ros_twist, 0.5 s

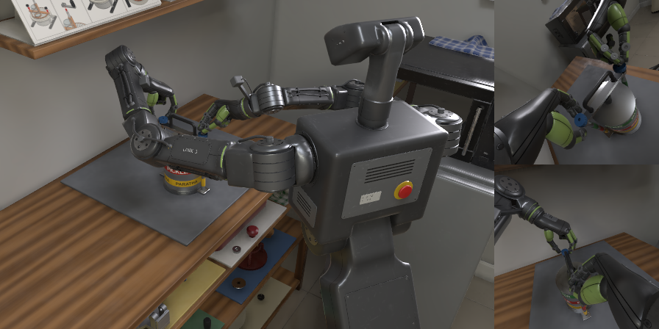R 434 243 234, 2 72 -70, 100 -2 1, 0, tips 16 41 123, 24 50 125, 6 48 123, -10 42 61, -21 41 55. L 566 331 217, 0 0 -100, -23 97 0, 29, tips 15 -25 124, 23 -69 125, 6 -68 125, -10 -41 60, -22 -40 54. Base. Camera -716 611 933, 76 -33 -56, -37 -93 5

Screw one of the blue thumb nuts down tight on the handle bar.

right_twist: {linear: {x: -0.001, y: 0.001, z: 0.000}, angular: {x: 0.00, y: 0.00, z: 0.00}}
right_gripper: {position: 0.000}
right_thumb: {thumb_x: 0.000, thumb_y: 0.000, thumb_z: 0.000}
right_index: {index_x: 0.000, index_y: 0.000, index_z: 0.000}
right_middle: {middle_x: 0.000, middle_y: 0.000, middle_z: 0.000}
right_ring: {ring_x: 0.000, ring_y: 0.000, ring_z: 0.000}
right_little: {little_x: 0.000, little_y: 0.000, little_z: 0.000}
left_twist: {linear: {x: -0.001, y: 0.000, z: 0.000}, angular: {x: -0.01, y: -0.01, z: 1.22}}
left_gripper: {position: 0.030}
left_thumb: {thumb_x: 0.000, thumb_y: 0.000, thumb_z: 0.000}
left_index: {index_x: 0.000, index_y: -0.002, index_z: 0.000}
left_middle: {middle_x: 0.000, middle_y: 0.000, middle_z: 0.000}
left_ring: {ring_x: 0.000, ring_y: -0.001, ring_z: 0.006}
left_little: {little_x: 0.000, little_y: 0.000, little_z: 0.005}
cmd_vel: {linear: {x: 0.000, y: 0.000}, angular: {z: 0.000}}
